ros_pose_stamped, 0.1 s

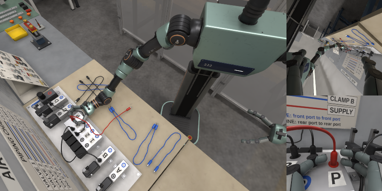R 418 -750 894, 78 -63 -3, -62 -78 11, 27, tips 0 -23 130, 12 20 130, -12 20 131. L 302 187 1063, -23 -91 -35, 93 -10 -36, 126, tips 0 75 145, 12 -74 147, -12 -74 147. Base. Camera 670 -267 1780, -50 -10 -86, -23 97 2
right_pose: {position: {x: 0.4177, y: -0.7503, z: 0.8936}, orientation: {x: 0.688, y: -0.203, z: 0.644, w: 0.266}}
right_gripper: {position: 0.0266}
right_thumb: {thumb_x: 0.0000, thumb_y: -0.0233, thumb_z: 0.1299}
right_index: {index_x: 0.0115, index_y: 0.0203, index_z: 0.1305}
right_middle: {middle_x: -0.0115, middle_y: 0.0204, middle_z: 0.1305}
left_pose: {position: {x: 0.3021, y: 0.1873, z: 1.0629}, orientation: {x: 0.535, y: 0.621, z: -0.512, w: 0.255}}
left_gripper: {position: 0.1261}
left_thumb: {thumb_x: 0.0000, thumb_y: 0.0751, thumb_z: 0.1455}
left_index: {index_x: 0.0115, index_y: -0.0741, index_z: 0.1465}
left_middle: {middle_x: -0.0115, middle_y: -0.0741, middle_z: 0.1465}
base: {forward: 0.0000, left: 0.0000, turn_left: 0.000}

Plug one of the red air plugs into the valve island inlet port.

right_pose: {position: {x: 0.3879, y: -0.7276, z: 0.8977}, orientation: {x: 0.686, y: -0.199, z: 0.644, w: 0.274}}
right_gripper: {position: 0.0257}
right_thumb: {thumb_x: 0.0000, thumb_y: -0.0225, thumb_z: 0.1299}
right_index: {index_x: 0.0115, index_y: 0.0210, index_z: 0.1304}
right_middle: {middle_x: -0.0115, middle_y: 0.0202, middle_z: 0.1304}
left_pose: {position: {x: 0.3021, y: 0.1872, z: 1.0626}, orientation: {x: 0.536, y: 0.621, z: -0.512, w: 0.255}}
base: {forward: 0.0000, left: 0.0001, turn_left: 0.000}
